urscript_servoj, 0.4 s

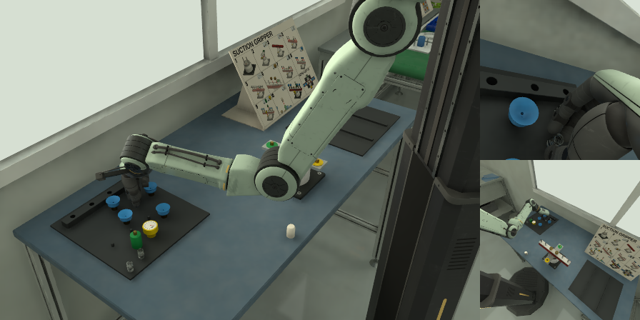R joints 20 19 78 -31 -77 60, 608 -291 33, 0 0 -100, 21 -98 0, 15, tips 20 39 148, 31 73 150, 8 73 150, -13 48 80. Torso joints 737. Base. Camera 411 812 916, -8 -82 -57, -100 10 -1
servoj([0.3492, 0.3355, 1.3541, -0.5459, -1.3438, 1.0392])
rq_move(222)
set_thumb([0.020, 0.039, 0.148])
set_index([0.031, 0.073, 0.150])
set_middle([0.008, 0.073, 0.150])
set_ring([-0.013, 0.048, 0.080])
set_torso([0.737])
set_base([0.000, 0.000, 0.0000])

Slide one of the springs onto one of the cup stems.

servoj([0.3493, 0.3337, 1.3507, -0.5474, -1.3371, 1.0431])
rq_move(240)
set_thumb([0.020, 0.043, 0.149])
set_index([0.031, 0.068, 0.150])
set_middle([0.008, 0.068, 0.150])
set_base([0.000, 0.000, 0.0004])
